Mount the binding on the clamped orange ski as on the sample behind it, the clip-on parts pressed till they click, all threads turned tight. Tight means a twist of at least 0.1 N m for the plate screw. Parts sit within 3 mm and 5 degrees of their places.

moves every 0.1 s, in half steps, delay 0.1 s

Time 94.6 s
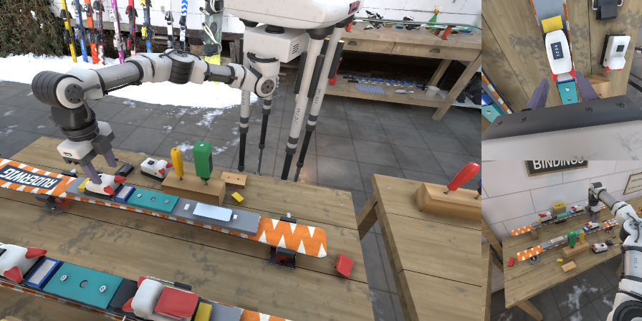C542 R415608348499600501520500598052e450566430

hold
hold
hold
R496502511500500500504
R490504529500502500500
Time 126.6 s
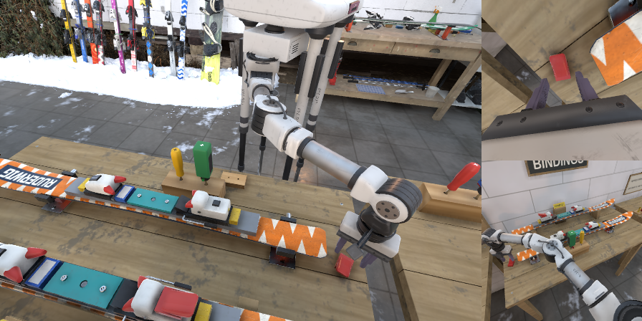C542 R576638311500600500418500557052e523583384

R500502500
hold
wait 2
R500510500
R500520500
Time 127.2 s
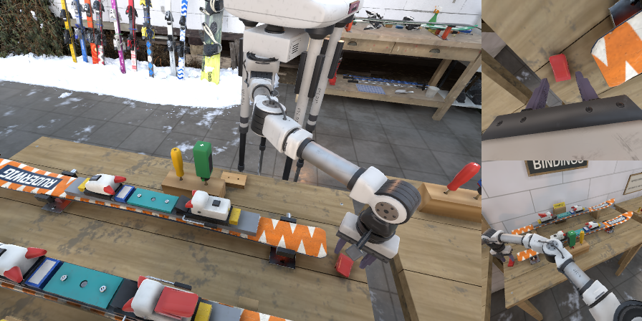C542 R576639311500600500418500557052e523584384

R500536500
R500544500
R498538500
R498526500500500500460
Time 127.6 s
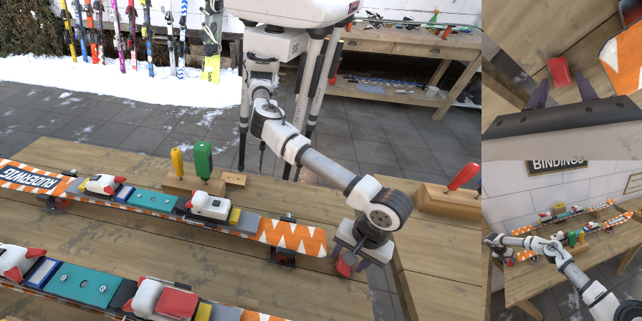C542 R576647311500600500418500557052e522587384

R500512500500500500460
R500508500500500500460
hold
R500500500500500500460
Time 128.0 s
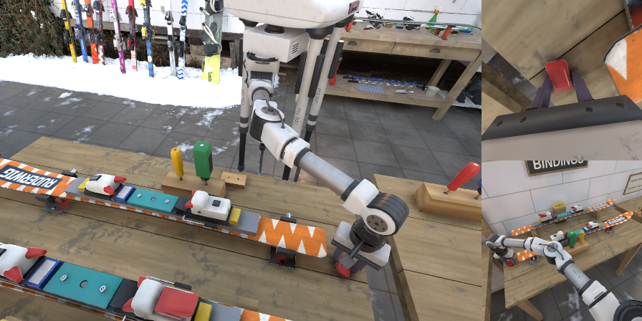C542 R576649311500600500418500557040e522589383

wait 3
R500500500
hold
hold
R500486500
R500466500
R498432502500498500500
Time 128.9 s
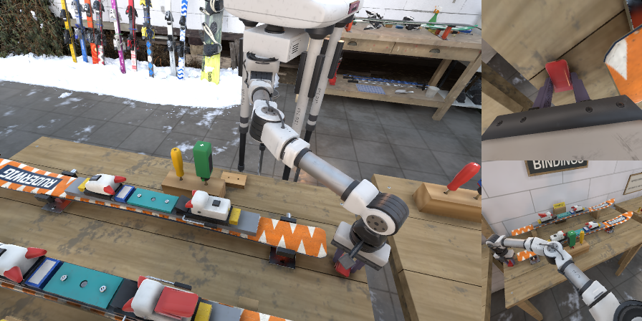C542 R576649311500600500418500557035e522588383

R489410502500492500500
R470408508500480500500
R448424514502466500500
R420442522502448500500
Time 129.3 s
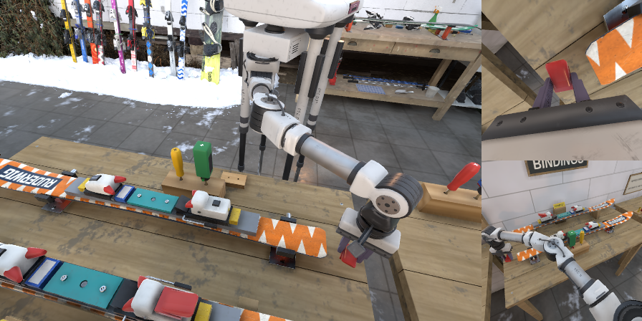C542 R574633311500600500414500552035e520580384

R403452527500436500500
R391456530500428500500
R391456530502426500500
R391458530502426500500e409488536
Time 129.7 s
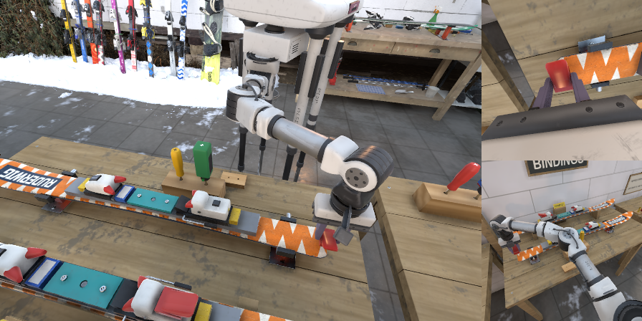C542 R555622316500600499401500513035e501574388

R391458530502428500500e414492539
R390458530500428500500
R391456530500426500500
R391456530502426500500
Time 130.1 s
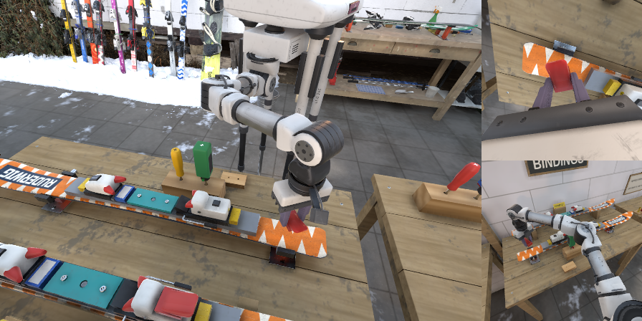C542 R533614322500600500407500463035e484572396

R391456530502426500500
R392458529502426500500
R394460529500428500500
R403466527500434500500
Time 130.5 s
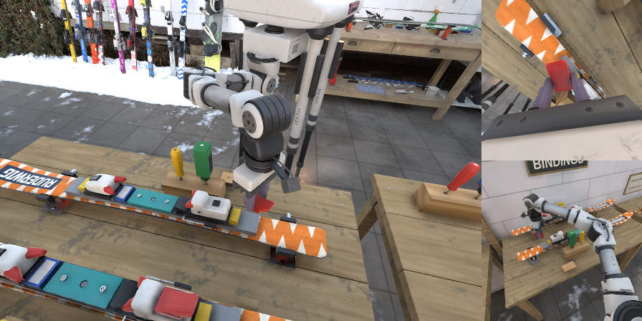C542 R511605327500600500438500422035e470569405

R415478525500442500500e464486537
R439506518500456500500e470488535
R459534512500472500500
R479548504500486500500
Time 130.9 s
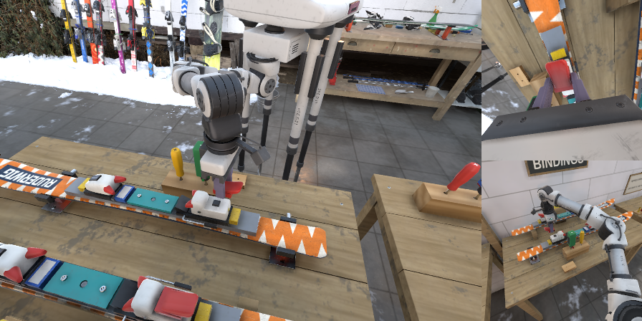C542 R494601332500600500473500404035e462567413

R492544500
R500528500
R502514500
R500504500500500500500
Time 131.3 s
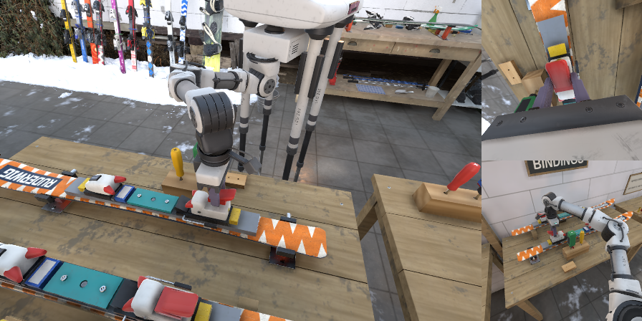C542 R491609332500600500479500402035e459571415

R500502500
hold
hold
R496510501
R492520500500498500500
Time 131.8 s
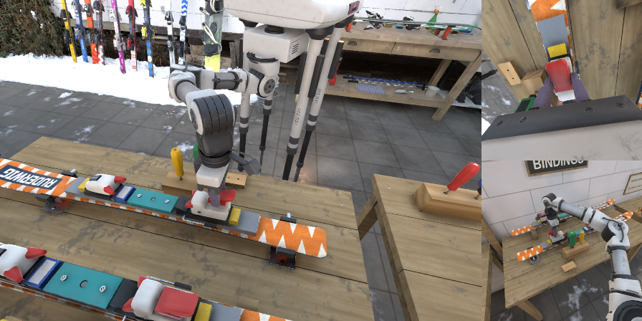C542 R491610332500600500479500402035e459571415

R492524500
R496518501
R498516502
R500514500
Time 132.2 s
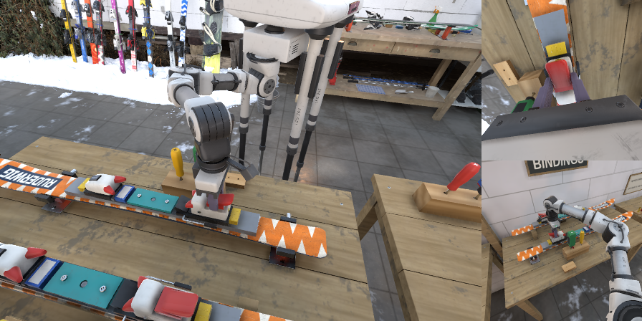C542 R490614333500600500480500402035e458573416

R500510500
hold
hold
R500516500
R500526500
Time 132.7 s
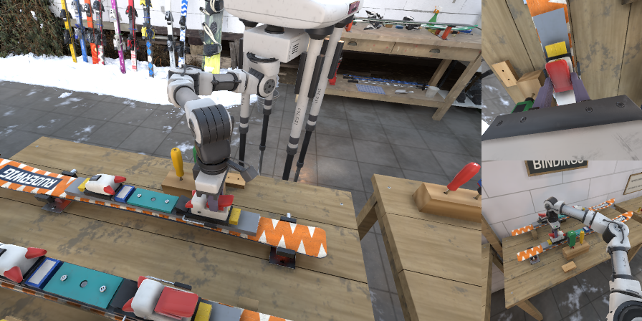C542 R490615333500600500480500402035e457574416

R500534500502500500500
R500542500
R500542500
hold
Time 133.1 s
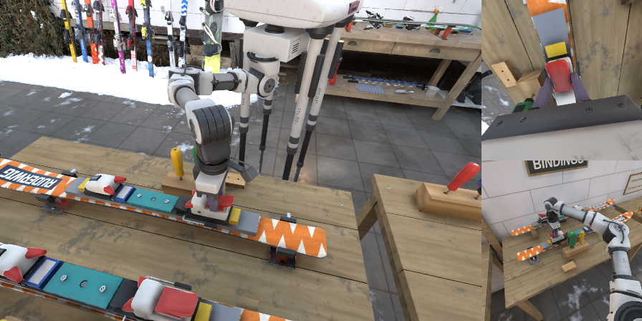C542 R490615333500600499480499402035e457574416

hold
R500528500
R500514500
R500504500
R500498502
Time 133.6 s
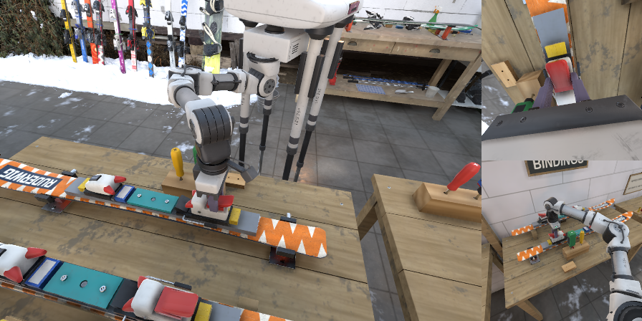C542 R490615333500600499480499402035e457574416

R500496502
hold
R500496500
hold
hold
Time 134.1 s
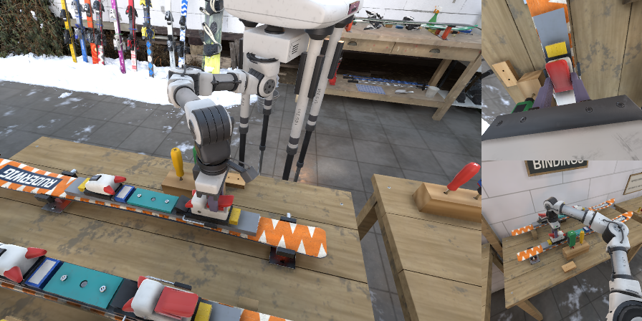C542 R490615333500600500480500402035e458574416

R500496500500500502513
hold
hold
hold
hold
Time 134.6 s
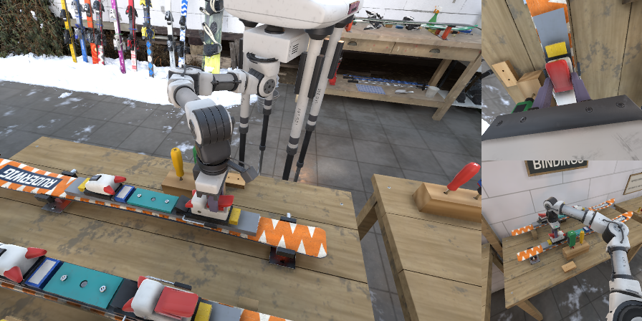C542 R490615333500600500480500402036e458573416

R500502500500500500500
hold
hold
hold
R500490500
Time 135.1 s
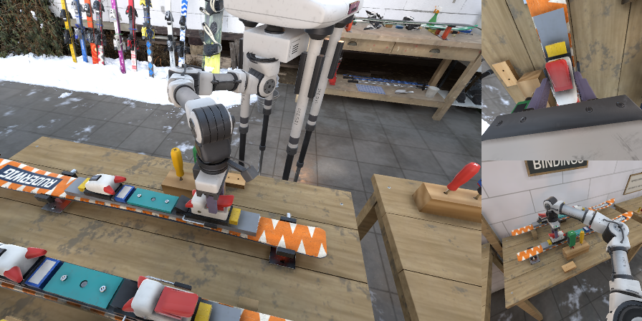C542 R490615333500600500480500402048e458573416

R500476500500500500540
R500452500500500500540
R500432500500500500540
R500410500500500500540
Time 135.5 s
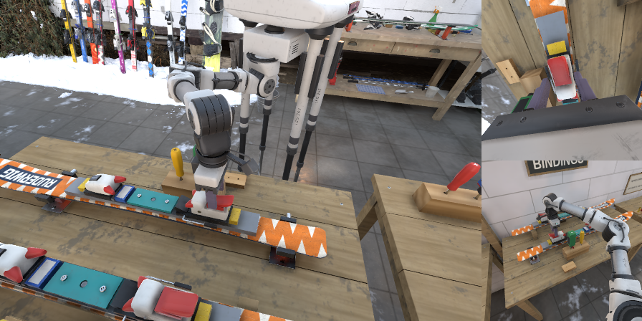C542 R490610333500600500480500402048e459571416

R500398502500500500540
R502402500500500500535
R502416500
R500442500
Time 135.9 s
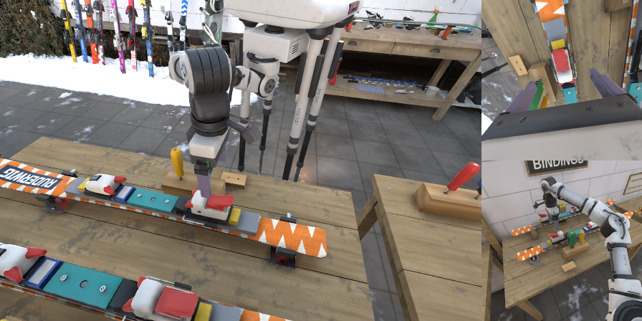C542 R490591333500600500480500402104e464562415

R500464500
R498484500
hold
hold
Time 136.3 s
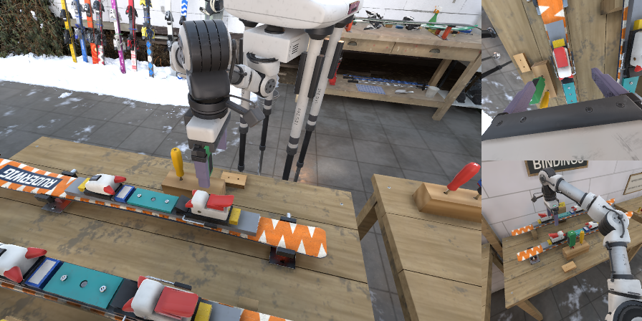C542 R490582333500600500480500402110e467557414

hold
hold
hold
hold
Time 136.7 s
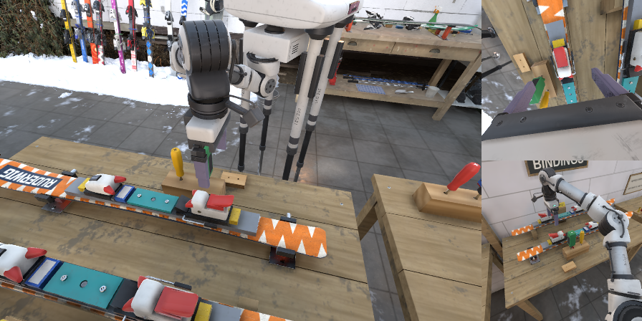C542 R490582333500600500480500402110e467557414

hold
hold
hold
hold
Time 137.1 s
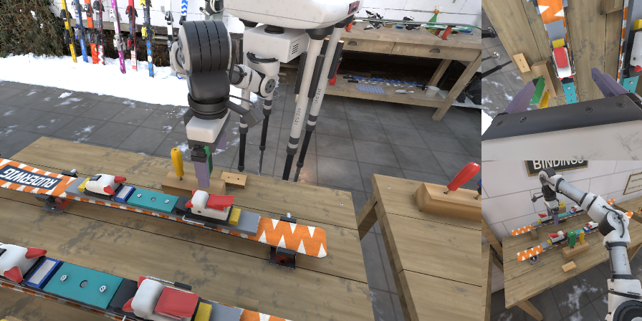C542 R490582333500600500480500402110e467557414

done
